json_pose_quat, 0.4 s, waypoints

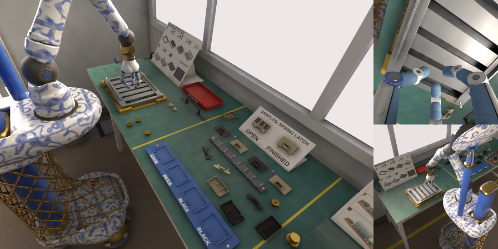R 424 127 84, 0 1 -100, 100 0 0, 28, tips 0 -21 147, 19 11 146, -19 11 147. Base. Camera 119 -843 677, 44 62 -66, 85 -53 6
{"arm": {"position": [0.424, 0.127, 0.084], "rotation": [0.002, -0.706, -0.708, -0.001], "gripper": 0.028, "thumb": [0.000, -0.021, 0.147], "index": [0.019, 0.011, 0.146], "middle": [-0.019, 0.011, 0.147]}, "base": [0.000, 0.000, 0.000]}

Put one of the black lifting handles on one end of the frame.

{"arm": {"position": [0.538, 0.019, 0.084], "rotation": [-0.003, -0.706, -0.708, -0.002], "gripper": 0.027, "thumb": [0.000, -0.022, 0.147], "index": [0.020, 0.011, 0.147]}}
